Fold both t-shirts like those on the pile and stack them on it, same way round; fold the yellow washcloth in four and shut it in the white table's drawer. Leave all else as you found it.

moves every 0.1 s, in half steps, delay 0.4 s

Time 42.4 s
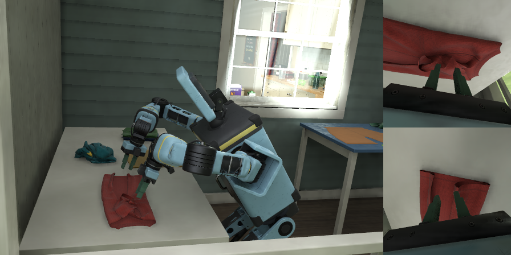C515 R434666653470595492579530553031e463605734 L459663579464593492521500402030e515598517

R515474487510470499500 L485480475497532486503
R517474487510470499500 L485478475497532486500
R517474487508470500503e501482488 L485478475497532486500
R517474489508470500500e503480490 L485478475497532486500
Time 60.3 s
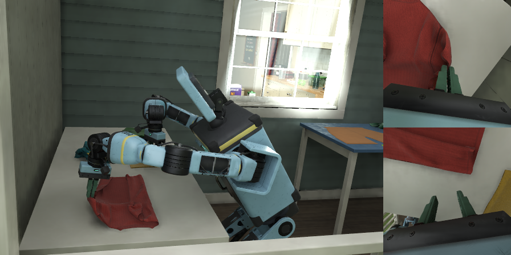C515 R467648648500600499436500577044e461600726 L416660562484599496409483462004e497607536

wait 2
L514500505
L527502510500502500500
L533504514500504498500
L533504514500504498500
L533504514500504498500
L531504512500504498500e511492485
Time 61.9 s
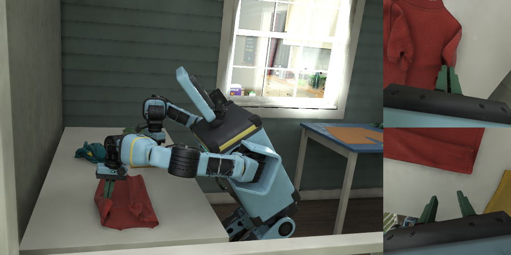C515 R467648648500600499436501577044e461600726 L431663569486599496407485468004e503605527

L533522514500504498500
L531522514500504498500e508500492
L531522514500506500500
L529520514
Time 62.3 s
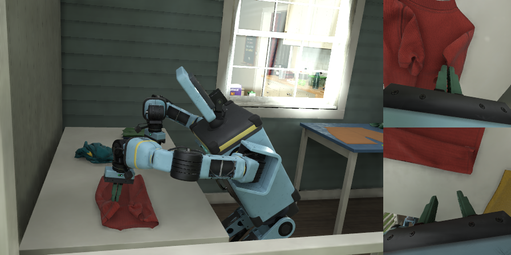C515 R467648648500600499436501577044e461600726 L438667572486599497405486471004e505607524

L521514509500502500500
hold
hold
hold
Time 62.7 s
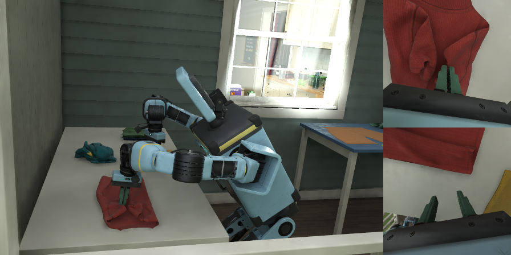C515 R467648649500600499436501577044e461600726 L445672575486599497404486474004e507607522

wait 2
L504500496
L508498494
L512498491
L512498493
L512498491
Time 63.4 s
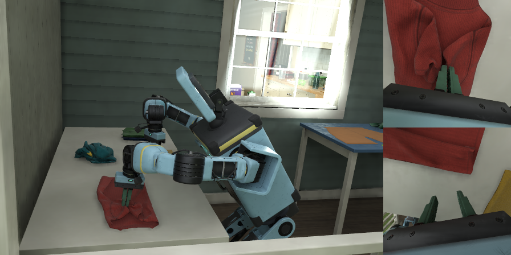C515 R467648648500600499436500577044e461600726 L447673575486599497404486475004e507608521

L510498493498500500505
L508500498
L506500500500500500509
L506500500
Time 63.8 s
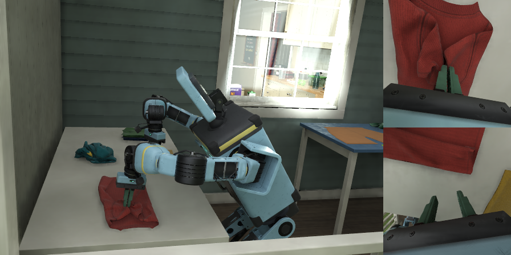C515 R467648648500600499436500577044e461600726 L449673574486599497404486475004e509608519

L506500502500500500509
L506498502
L504496502500502498503
L502486500500506498500
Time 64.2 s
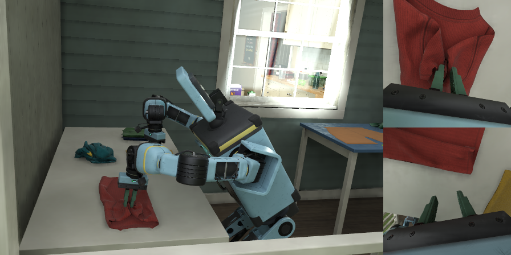C515 R467648649500600499436501577044e461600726 L451673573486599496404486475017e510608518

L502474498500508496503
L500466498500510496500
R500500498 L500468498500514494500
R503502482500504502500 L496476492502522494500e504488500
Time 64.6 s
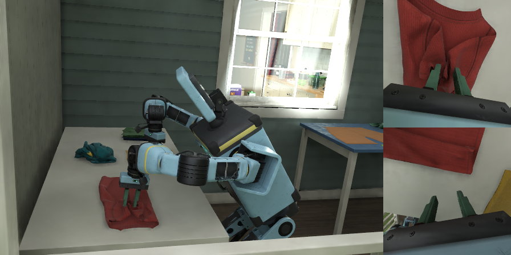C515 R467648648500600499436500577044e461600726 L452672573487599496404486475029e511607518

R506504466498510504500 L491486482502530496500
R508504457498512504500 L489490479502536496500
R508504457498510504500e494486460 L489490481500536496503
R506504458496510506500e496484462 L489490483500536496500
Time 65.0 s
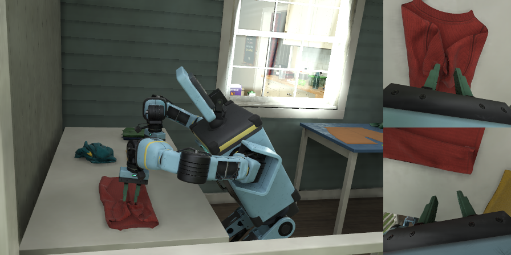C515 R467648648500600499436500577044e461600726 L452666573489599497402489483032e511605518

R506504458496510506500 L491490482502536496500
R508504459496510504500 L491490480502536496500
R508504457496510504500 L489490481502536496500
R506504460496510506500 L489490481500536496500
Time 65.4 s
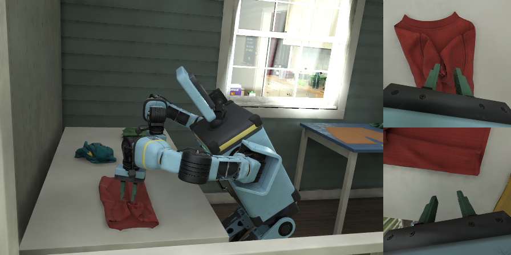C515 R468649640497600499442499581044e459597718 L450663569492600500401492507035e512605517

R506504460496510506500 L489490481500536496503
R508504457496512504500 L491490480502536496500e496496504
R508504457498512504500 L491490480502536496500
R508504457498510506500 L489490481502536496500
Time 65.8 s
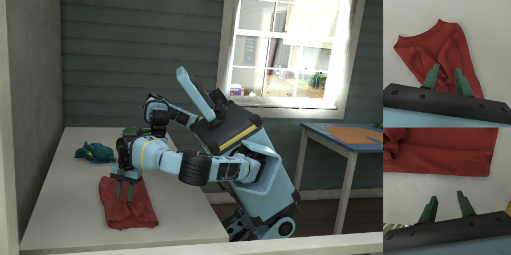C515 R469650631493600496448499586044e458596709 L448661565496600503406495534035e512606517

R508504459496510506500e506488458 L489490481502536496500
R506504460496510504500e508488457 L489490481502536496500
R506504460496510504500 L491488480500536496503
R508504457496510506500 L491490480500536496500
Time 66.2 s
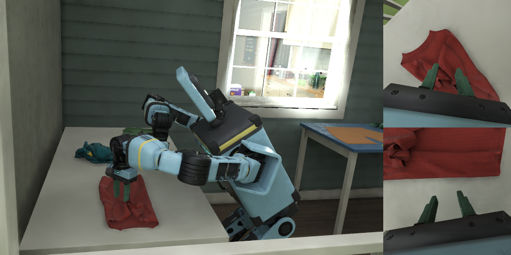C515 R471651622488599495456499590044e458594700 L445659561500600504418497558038e511606517

R508504457496510506500 L489490481502536498500
R506504460498510506500 L489490479502534496500
R506504460498510504500 L489488479500534496500
R508504459496510504500 L491490480500536496500
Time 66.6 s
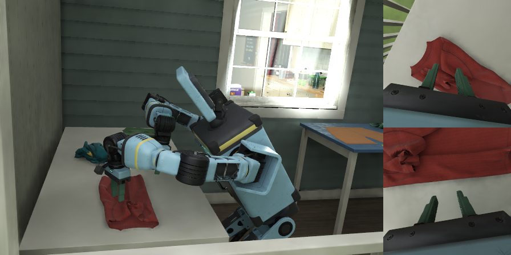C515 R472652613484599494463499593044e459592691 L443657557504600505437499577041e510607519

R508504461496510504500 L491490482502534496500e495494510
R505502476498506504500 L493494488502522498500
hold
hold
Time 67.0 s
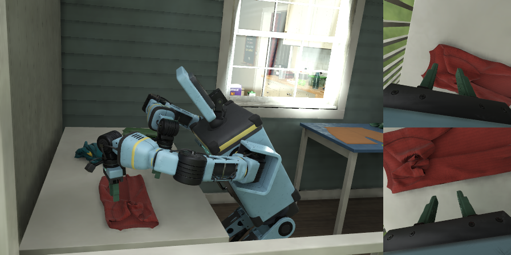C515 R473652604479598494470499595044e461591681 L441654552508600504459500591041e508607521

hold
hold
B500504500
B500512500
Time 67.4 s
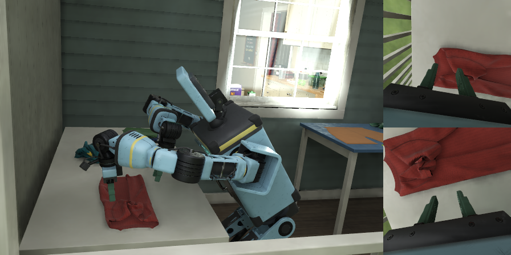C515 R474653599476597494475500597044e463591675 L439653550510599503475499597041e507607522

B500520500
R502502494 B500527500
B500530500
B500531500
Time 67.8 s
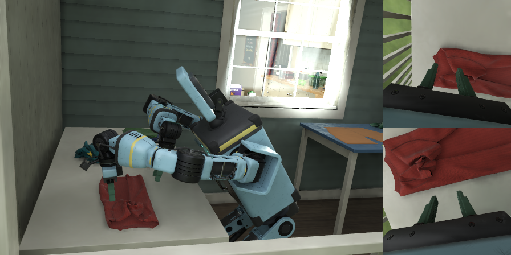C515 R474653599477597493475500597044e463591675 L439653550510599503475500597041e507607522

B500529500
B500525500
B500518500
B500510500
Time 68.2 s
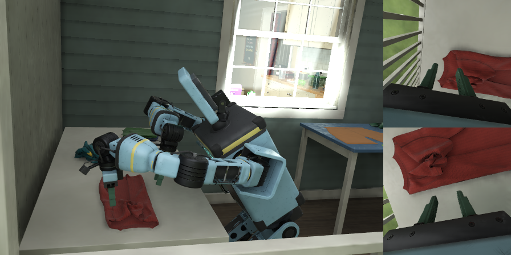C515 R477653588477597494475500597044e466591665 L442653539510599503475500597041e509607512

hold
hold
hold
hold
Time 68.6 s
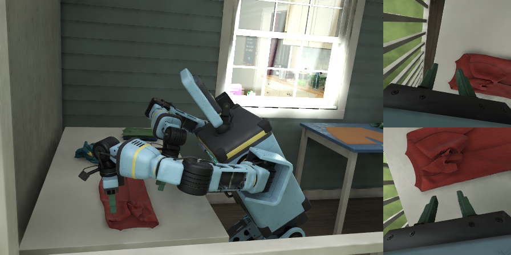C515 R480653577476597494475500597044e468591654 L445653528510599503475499597041e512607501

hold
hold
hold
R497514482500500502496 L493514518500500502500
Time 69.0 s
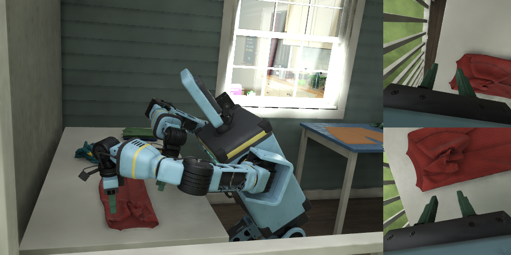C515 R480653577477597494475500597044e469591654 L445653528510599503475500597041e512607500

R496526464498500506493 L488530537498500502496
R495532456498500506500 L485536545498500502500
R495532456498500506500 L485534545498500504497
R495532456498500506500 L485534545
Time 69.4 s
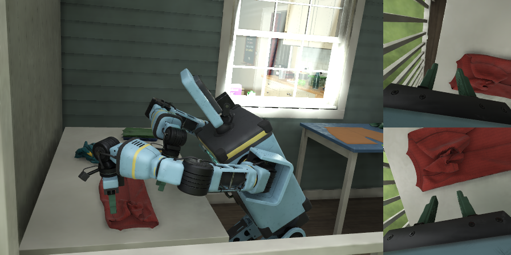C515 R480653577476597494475500597044e468591653 L445653528510599503475500597041e512607500

R496528460496500508500 L486532541500500504500
R497518474e503522478 L492520527
R499508490500500502497e494530492
R500500500500500500500e488534501 Le498492500
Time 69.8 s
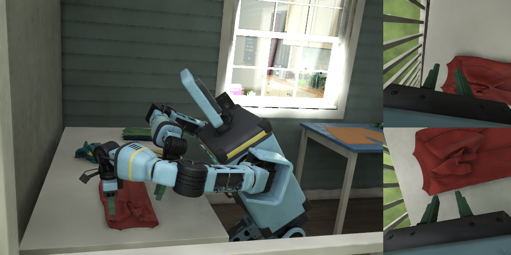C515 R479660567472596493475500597037e470595645 L442661538508600502475500597034e509610504

R498508492e494532492 L498510508498500500497
R497522478498500504500 L491524523498500502500
R496534472 L492538527
R499538478 L493538518500500502500
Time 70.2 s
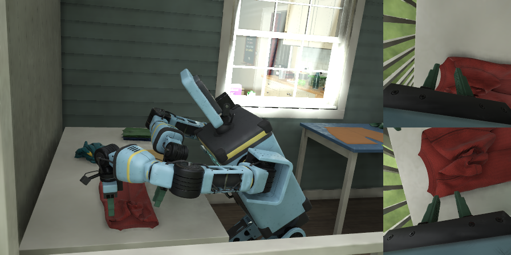C515 R478664563469595492475500597034e471600640 L441664543506600502475500597034e506612506

R497540486500500502497 L497538510
R498542492500500502497 L498538506
R500536496 L500534502
R500524496 L500524500
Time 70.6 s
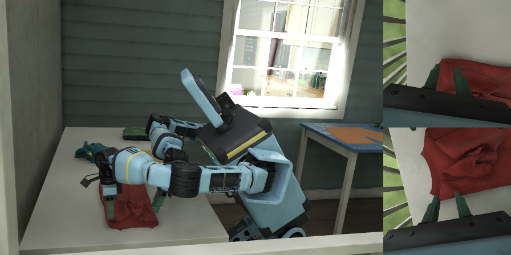C515 R478669559468594492475500597034e471606637 L439670547506600501475500597031e505613509

R500518498 L500516500
R500516500 L500514500
R500510502 L500512500
R500506502
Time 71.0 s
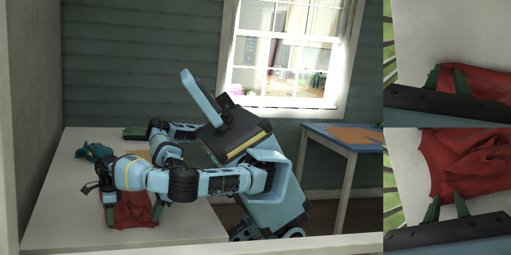C515 R477677557467594492475500597031e471611634 L439677548505600501475500597031e504617509

hold
hold
R498506502500500498494 L500504500500500500493
R498506504500500498490 L498504502500500500490
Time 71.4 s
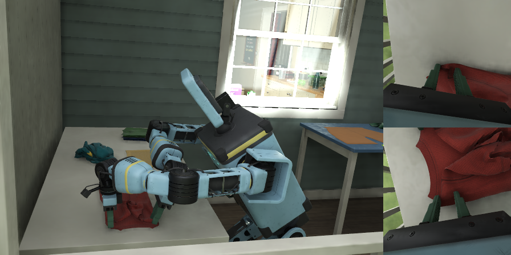C515 R477679557466594491474500597030e471612633 L439679548505600501475500597031e504619509

L498504504
R500504504500500500494 L498504504498500498493
R498504506
R498504506500500500495 L498504502500500500495
R498504504 L498504504500500500500
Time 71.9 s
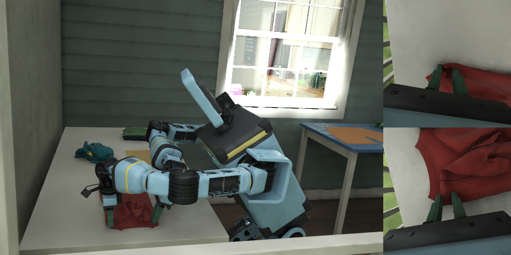C515 R477679557467594491475500597021e471613634 L439679548505600502475499597021e504619509

R498504504500500498497 L500504504500500500497
R498504506 L500504504
R498504506500502500495e500494502 L498504504e500494502
R498504504 L498504504
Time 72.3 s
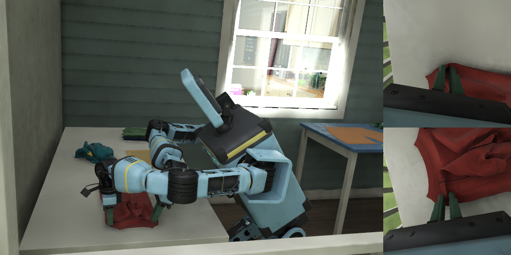C515 R477679558467594491474500597011e470612635 L438679549505600501475500597010e503619510

R498504504 L498504504
L498504502500500498495
L500504502
R498504502 L500504502500500500500
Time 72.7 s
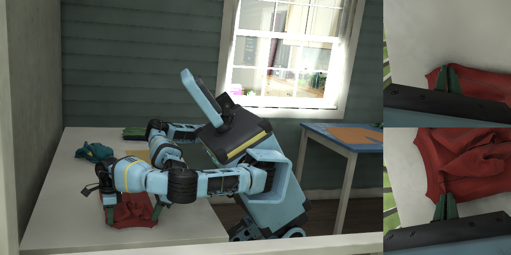C515 R477679559467594491475501597003e470612636 L438679550505600501475500597005e503618510

hold
L500504500
hold
R498502502 L500502502
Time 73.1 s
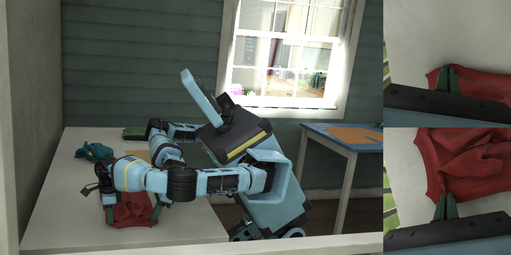C515 R477679559467594491475501597003e470611636 L438679550505600501475500597003e502618511

R496486508 L498486508
R493468514 L497468514500500502500
R493458518 L497458518
R495460522 L497458520498500502500
R493462522 L493462522496500502500
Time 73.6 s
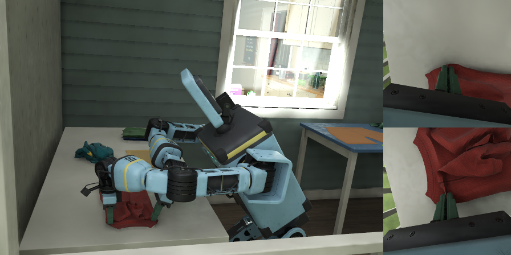C515 R477678560467594491475500597003e470611636 L438679551505600501475500597002e502618511

R491466525498498500500 L493464524494500504500
R492468527496498498500e490476537 L492466527494500504500
R494468528494500498500 L492466529494500504500
R494470530494500500500 L492468531494500504500
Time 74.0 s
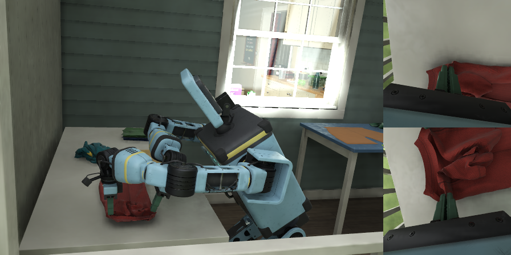C515 R475670564467594491475500597003e468607640 L437670555503600500475501597002e502615513

R492472531496498500500 L492470529494500504500e492474529
R492468529496498500500 L492468529494502504500
R494470526496500500500 L494470526494500504500
R495484516 L497482516
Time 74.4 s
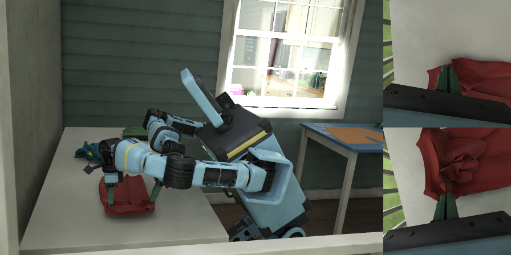C515 R474663570467594488474504597003e466603648 L436663560500600496474504597002e500610518

hold
R500500498
hold
L500500500
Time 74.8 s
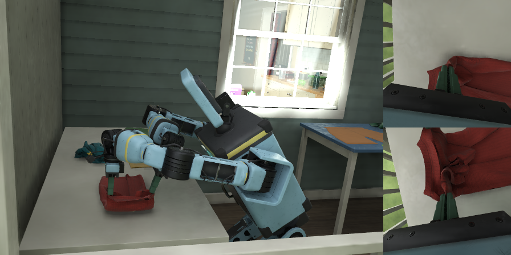C515 R472657576467593485474507596003e465600656 L434657566497600492474507596002e498605524

hold
hold
hold
hold
B500497500
